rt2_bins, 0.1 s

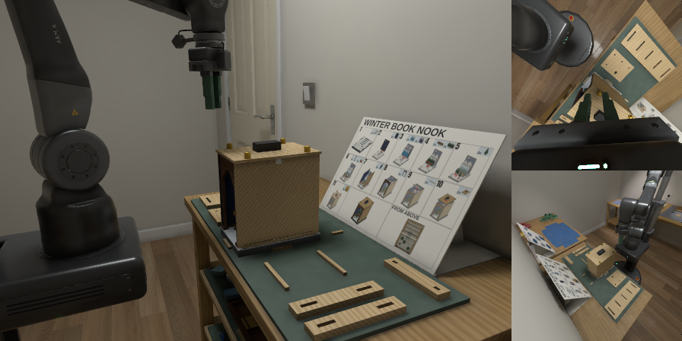R 368 44 329, 1 0 -100, 72 70 0, 21. Base. Camera 143 -770 377, 36 90 -24, 92 -38 -3

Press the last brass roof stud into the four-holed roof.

0 126 130 131 128 128 128 114 128 128 128
